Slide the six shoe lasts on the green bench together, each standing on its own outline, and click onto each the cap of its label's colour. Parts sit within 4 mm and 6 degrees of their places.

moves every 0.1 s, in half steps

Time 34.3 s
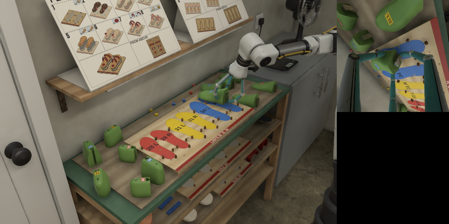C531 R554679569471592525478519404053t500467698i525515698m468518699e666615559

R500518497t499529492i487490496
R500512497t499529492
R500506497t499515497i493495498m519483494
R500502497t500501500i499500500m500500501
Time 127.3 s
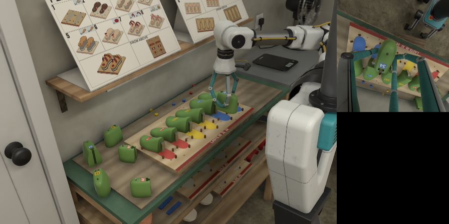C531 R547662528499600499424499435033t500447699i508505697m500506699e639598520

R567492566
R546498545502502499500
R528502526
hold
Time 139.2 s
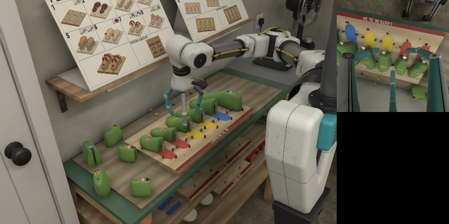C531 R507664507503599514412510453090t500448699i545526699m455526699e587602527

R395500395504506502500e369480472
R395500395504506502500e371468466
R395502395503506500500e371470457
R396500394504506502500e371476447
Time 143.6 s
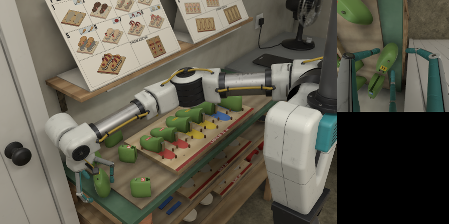C531 R430688446509596527404516476085t500451699i542525699m458525699e509607459

Rt500505500i496497500m504497500
Rt500505500i496497500m504497500
Rt500505500i496497500m504497500
Rt500500501i496498500m504498500
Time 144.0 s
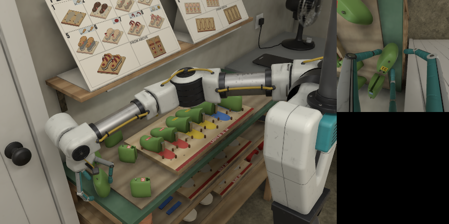C531 R430688446509596527404516476075t500456699i538522699m462522699e509607459

Rt500499500i496498500m504498500
Ri496498500m504498500
Ri496498500m504498500
Ri496498500m504498500
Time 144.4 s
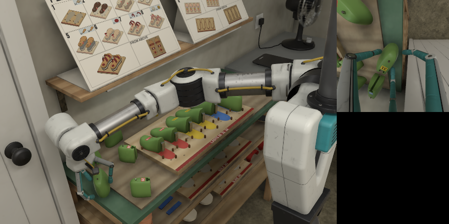C531 R430688446509596527404516476068t500456700i533519699m467519699e509607459

Ri496498500m504498500
Ri496498500m504497500
Ri496497500m504497500
Ri496497500m504497500
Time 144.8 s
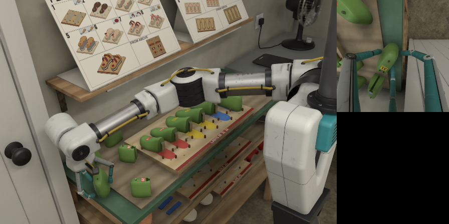C531 R430688446509596527404516476060t500456700i529517700m472516699e509607459

Ri496497500m504498500
Ri495498500m504498500
Ri495498500m504498500
Ri496498500m504498500
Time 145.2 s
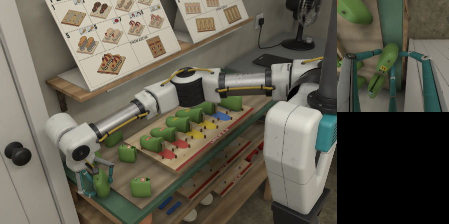C531 R430688446509596527404516476053t500455700i523513699m477514699e509607459

Ri496497500m504497500
Ri496497500m499500500
Ri496498500
Rt500501500i499499500m501499500
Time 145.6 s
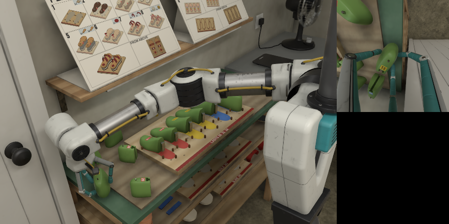C531 R430688446509596527404516476049t500455700i519511700m477513700e509607459

Rt500508499i492495497m510494497
Rt500514498i484491494m518489495
Rt500518497i479488492m520488493
Rt500518497i483487493m513490495
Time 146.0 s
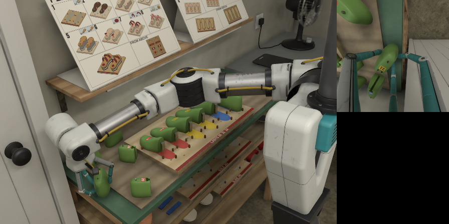C531 R430688446509596527404516476039t500457699i514511698m486511698e509607459

Rt500520496i485484493m509488496
Rm506488497
Rt500518497i487482493m506487497
hold
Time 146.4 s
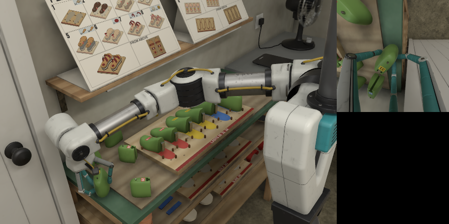C531 R430688446509596527404516476037t500458699i512511698m489511697e509607459

Ri488481493
R503496500m505486497
R503494500
R503488500i489481493m503487497
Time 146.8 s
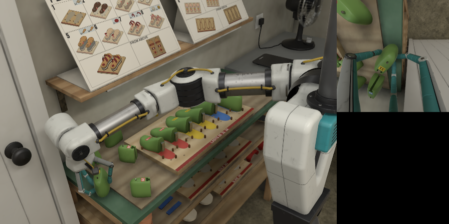C531 R430687446509596527404516476037t500457699i513511698m489510698e509607459

R503480500
R503470500i490480494m502487497
R503464497
R503462497e493476498
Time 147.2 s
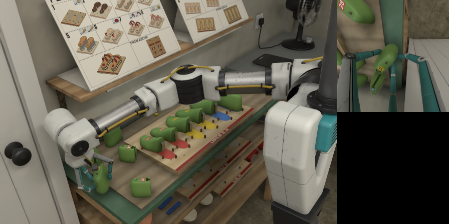C531 R430683446509596527404516476037t500456699i512509698m488508698e509605460

R503468497i493481495m503489498
R503476497
R502484499
Ri492482494m502488497
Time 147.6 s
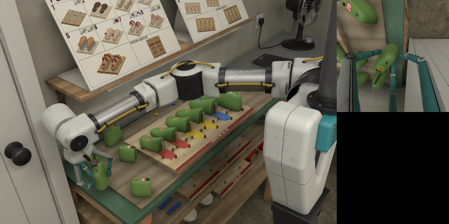C531 R430680446509596527404516476037t500456699i512509698m487508698e509602461

hold
hold
R511494504500498500500
R522490510500496500500
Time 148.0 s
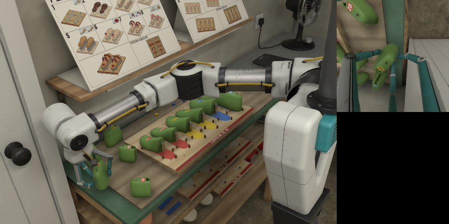C531 R430680446509596527404516476037t500455699i512509698m487508698e509602461

R543480526498492501500
R565470539496486501500
R588462554496480501500
R603456565494478500500e581476638
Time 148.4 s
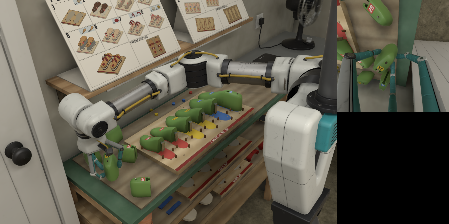C531 R438677451506596527406515470037t500455699i512509698m487508698e515601476

R612454570493474501500m501488497e591474638
R615452570493474501500e600474630
R616454572494470502500e609478622
R615454570494468502500e617480613
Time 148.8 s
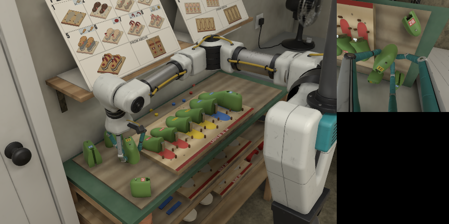C531 R458669464500597524412511453037t500455699i511509698m486507698e531596498

R615456570494468502500e626480605
R615456567494466502500
R615458567495466504500
R615460567495466504500
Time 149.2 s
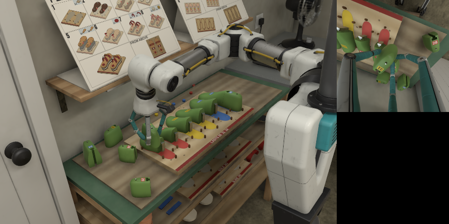C531 R476662476493598520422507437037t500455699i511509698m486507698e552593514

R615468567497468503500
R616480569497468503500
R615494567498468504500
R611508566498470504500e663510534
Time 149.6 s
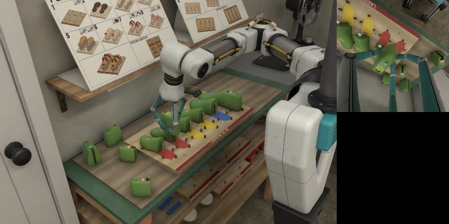C531 R491660486488598517433504426037t500455699i511509698m486507698e576593525

R599518558500474503500e651512523
R581520546500478500500e624512513
R557520530500484500500e588512504
R533514517
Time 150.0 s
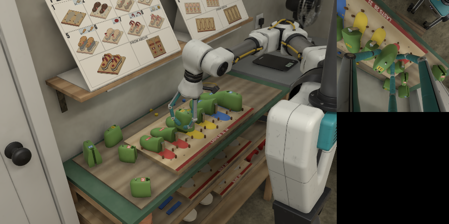C531 R506663495484598514444502417037t500455699i511509698m486507698e597595528

R515508505
hold
hold
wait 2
Rt501522496i494483495m502489498
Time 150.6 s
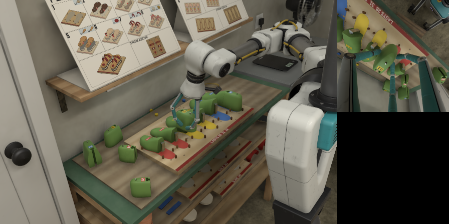C531 R507664496484598514445503417037t500455699i511509698m486507698e600596528

hold
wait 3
R499496496
hold
hold
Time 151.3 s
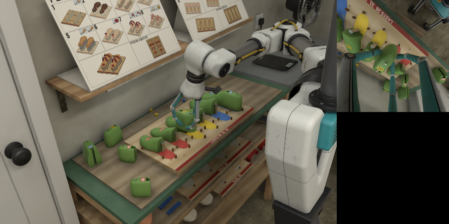C531 R507664496484598514445503417037t500455699i511509698m486507698e600596528

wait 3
R504498502
R511498509
R521500522501498502500
R533500532
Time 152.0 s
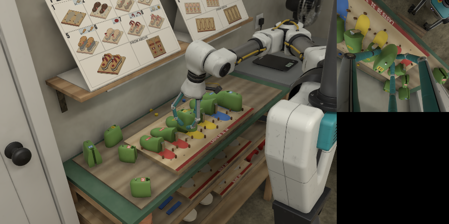C531 R508664497484598514445503417037t500455699i511509698m486507698e602596528

R541502542
R542504546502498499500
R534508540502498499500
R525510529
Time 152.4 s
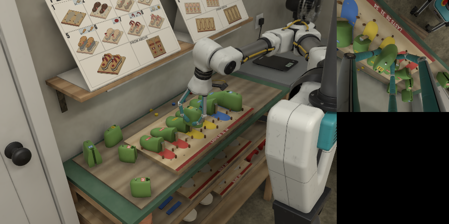C531 R514666504483598514446503416037t500455699i511509698m486507698e612597527

R511512517
R504512507
R498510504
R498508501
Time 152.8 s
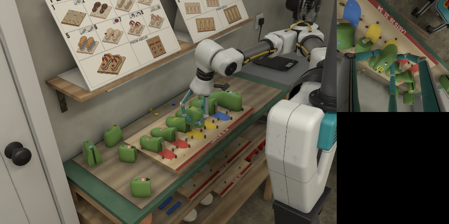C531 R516668507483598514446503416037t500455699i511509698m486507698e614598527

R499506498
R499506498
hold
R500504497
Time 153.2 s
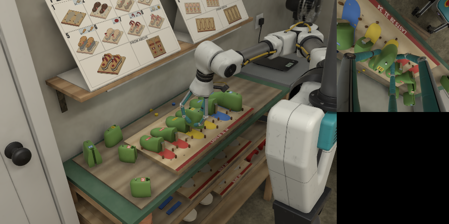C531 R516669507483598514446503416037t500455699i511509698m486507698e614598527

hold
hold
hold
hold
